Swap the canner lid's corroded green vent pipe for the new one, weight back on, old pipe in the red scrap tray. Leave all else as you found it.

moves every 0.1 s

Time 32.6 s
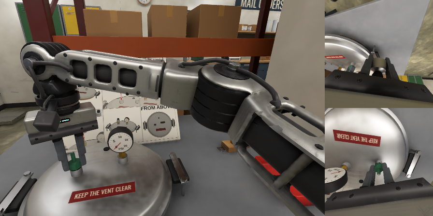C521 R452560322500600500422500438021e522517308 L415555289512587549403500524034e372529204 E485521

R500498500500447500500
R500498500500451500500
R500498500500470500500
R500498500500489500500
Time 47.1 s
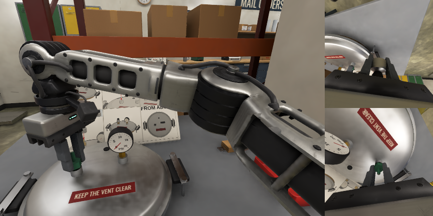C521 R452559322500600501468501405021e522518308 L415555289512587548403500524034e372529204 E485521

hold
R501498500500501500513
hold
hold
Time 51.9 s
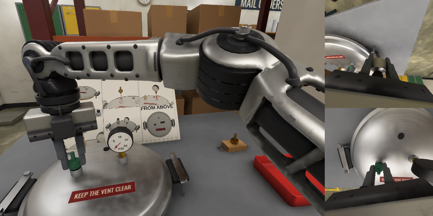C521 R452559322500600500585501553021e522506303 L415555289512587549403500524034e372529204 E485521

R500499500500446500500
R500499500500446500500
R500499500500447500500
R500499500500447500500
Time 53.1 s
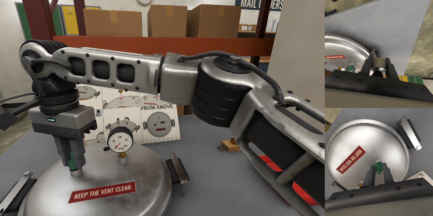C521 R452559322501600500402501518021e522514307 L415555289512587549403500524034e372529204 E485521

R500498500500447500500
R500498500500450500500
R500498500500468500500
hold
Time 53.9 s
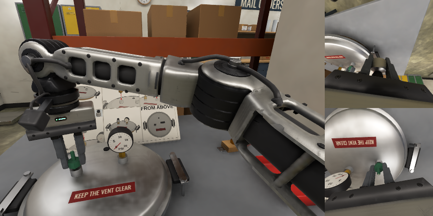C521 R452559322500600500408501461021e522515308 L415555289512587548403500524034e372529204 E485521

R500498500
R500489499
R502478499
R507472495500502500500
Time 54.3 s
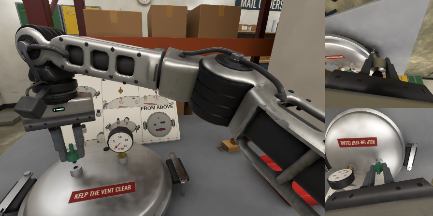C521 R453553321501600500408501461021e522513307 L415555289512587549403500524034e372529204 E485521

R515471490500504500500
R528475483500507500500
R539481477499510500500
R547486479499511500500e549482505
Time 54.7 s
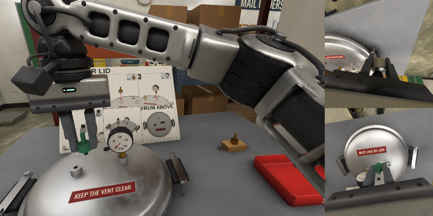C521 R466543313500600501404500472021e533507308 L415555289512587549403500524034e372529204 E485521

R551490484499512500500e553480500
R553497493499514500500e554489500
R554503502499515499500
R554506508499514499500
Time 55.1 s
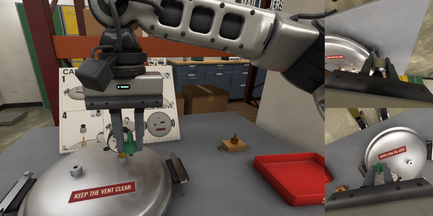C521 R489542311500600500400500492021e556502308 L415555289512587549403500524034e372529204 E485521

R554507510500514499500
R554508512500514499500
R553508512500514500500e549510490
R553507512499514500500e548511486
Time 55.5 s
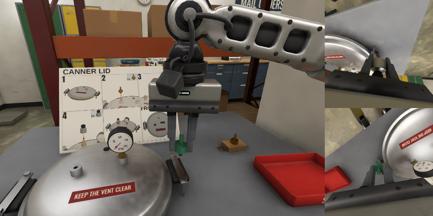C521 R512546316500600500401500513021e578507306 L415555289512587549403500524034e372530204 E485521

R553507512500514500500e545514484
R553508512500513499500e542517482
R553507512500513499500e539517480
R553507512500514499500e536517478
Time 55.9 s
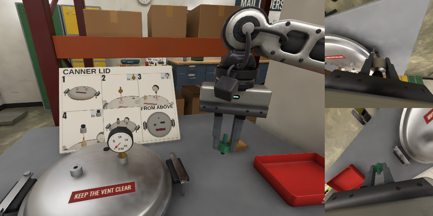C521 R535549321500600500406500533021e597514298 L415555289512587549403500524034e372529204 E485521

R553507511500514500500
R553507511500514500500
R553507512500514499500
R552507512500513499500
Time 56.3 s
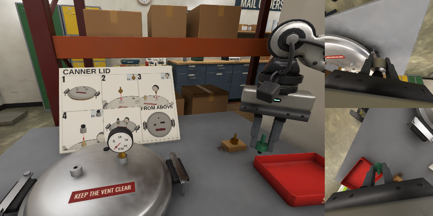C521 R558552326500600500414500552021e610523288 L415555289512587549403500524034e372529204 E485521

R552507512500513499500
R553507512500514500500
R553508512500514500500
R551513512500513499500
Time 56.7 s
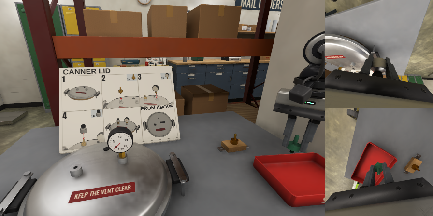C521 R581555331500600499427500568021e618530278 L415555289512587549403500524034e372529204 E485521

R547518511500511499500
R535520508
R522519505
R510511503501500499500
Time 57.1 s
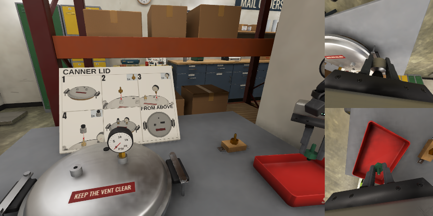C521 R594564334500600499432501573021e621535273 L415555289512587549403500524034e372529204 E485521

hold
R500500500
hold
R500502500
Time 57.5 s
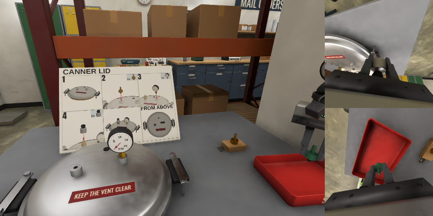C521 R594564334501600500432500573021e621535272 L415555289512587549403500524034e372529204 E485521

R500511500
R500521500
R500526500
R499526500
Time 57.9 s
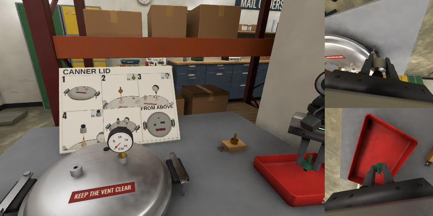C521 R594573334501600500432501573021e622537271 L415555289512587549403500524034e372529204 E485521

R500521500
R500514500500500501524
R500507500
hold
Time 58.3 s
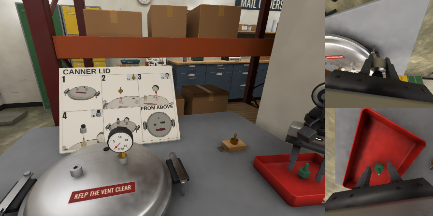C521 R594578334500600500432500573045e623538269 L415555289512587549403500524034e372529204 E485521

hold
R500500500
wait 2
R500490500500500500504
R499478501500500500515
R497466503
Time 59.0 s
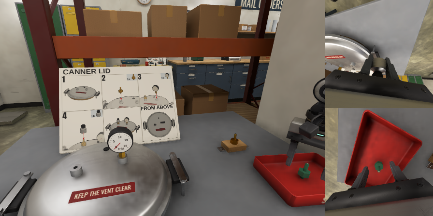C521 R594574334500600500432500573060e622537270 L415555289512587549403500524034e372529204 E485521

R493461508
R483471520e486479525
R474486531e481477532
R470496536
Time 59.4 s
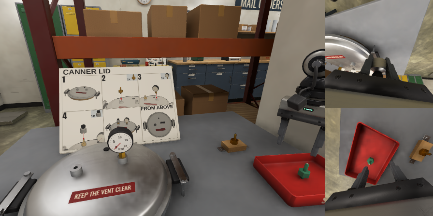C521 R587562342500600500432500573060e617530280 L415555289512587549403500523034e372529204 E485521

R468503537
R468503538
R469503538
R469503537
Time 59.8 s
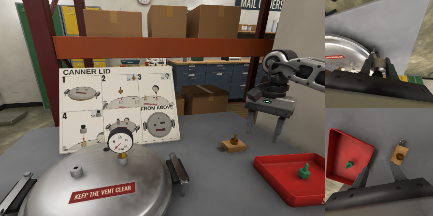C521 R574563358500600499432501573060e604525295 L415555289512587549403500523034e372529204 E485521

R471503534
R478503526
R486502518
R493501510
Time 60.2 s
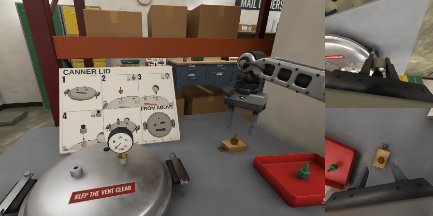C521 R564564370500600499432501573060e592523305 L415555289512587549403500524034e372529204 E485521

hold
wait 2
R500500500
hold
hold
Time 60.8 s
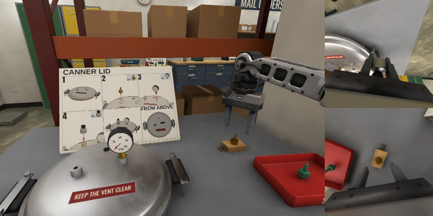C521 R563564371500600500432500573060e591523306 L415555289512587549403500524034e372529204 E485521

R500508500500501500490
R500517500500501500479
R500523500500501499500
R500524500500502499496e503506499
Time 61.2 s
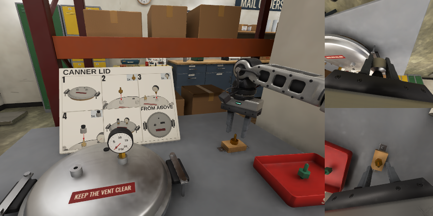C521 R563570371500600500433500574039e592526305 L415555289512587549403500524034e372529204 E485521

R500521499e503504499
R500515500
R500508500
R500503500
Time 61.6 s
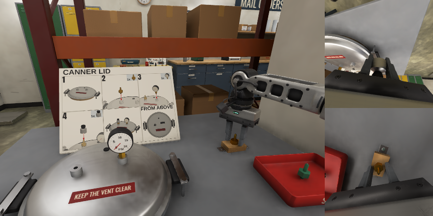C521 R563577371501600500434501575035e593527305 L415555289512587549403500524034e372529204 E485521

hold
R500500500500500501465
hold
hold
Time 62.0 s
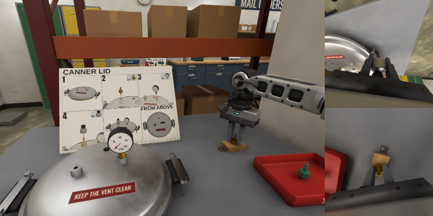C521 R563577371500600500434500575021e593527305 L415555289512587549403500524034e372529204 E485521

hold
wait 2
R500488500
R499476499
R493469495501497500500
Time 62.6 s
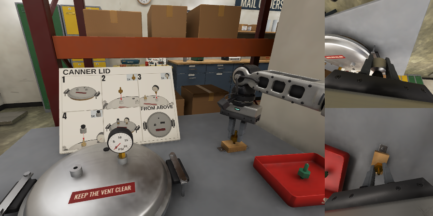C521 R563572371500600500434500575021e593526305 L415555289512587549403500523034e372529204 E485521

R487470490500493499500
R475474481500486499500
R464479472500479500500
R459483467500475500500
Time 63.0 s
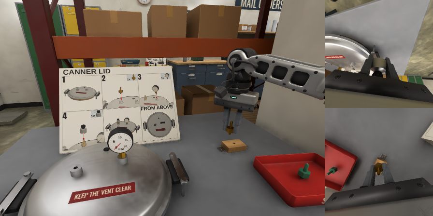C521 R553561363501600501420500560021e592521304 L415555289512587548403500524034e372529204 E485521

R457484467499475500500
R457485467499475500500e491489502
R457484466499475501500e489488502
R457485466500475501500e485490505
